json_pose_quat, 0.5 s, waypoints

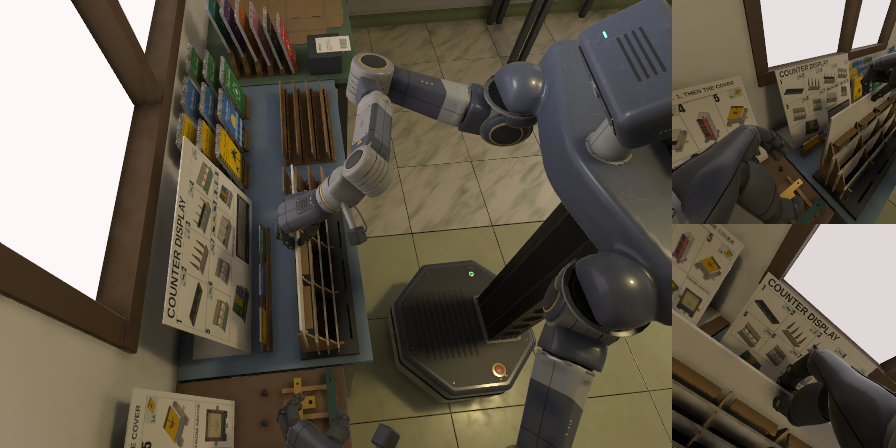R 549 -9 1011, 13 1 -99, 99 2 13, 0, tips 16 41 124, 24 54 125, 9 54 125, -9 40 59, -19 35 57. L 531 308 1002, -13 -55 -83, -93 34 -9, 57, tips 15 -11 124, 24 -82 125, 6 -83 125, -10 -40 66, -22 -39 60. Base. Camera 499 375 1750, -4 -49 -87, -99 10 -1
{"right": {"position": [0.549, -0.009, 1.011], "rotation": [0.044, 0.699, 0.712, 0.047], "gripper": 0.000, "thumb": [0.016, 0.041, 0.124], "index": [0.024, 0.054, 0.125], "middle": [0.009, 0.054, 0.125], "ring": [-0.009, 0.040, 0.059], "little": [-0.019, 0.035, 0.057]}, "left": {"position": [0.531, 0.308, 1.002], "rotation": [0.215, 0.536, -0.791, 0.201], "gripper": 0.057, "thumb": [0.015, -0.011, 0.124], "index": [0.024, -0.082, 0.125], "middle": [0.006, -0.083, 0.125], "ring": [-0.010, -0.040, 0.066], "little": [-0.022, -0.039, 0.060]}, "base": [0.000, 0.000, 0.000]}

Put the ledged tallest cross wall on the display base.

{"right": {"position": [0.549, -0.009, 0.949], "gripper": 0.001, "thumb": [0.019, 0.069, 0.111], "index": [0.021, 0.040, 0.119], "middle": [0.005, 0.040, 0.117], "ring": [-0.010, 0.040, 0.059], "little": [-0.018, 0.035, 0.058]}, "left": {"rotation": [0.216, 0.537, -0.791, 0.200], "little": [-0.021, -0.039, 0.060]}}
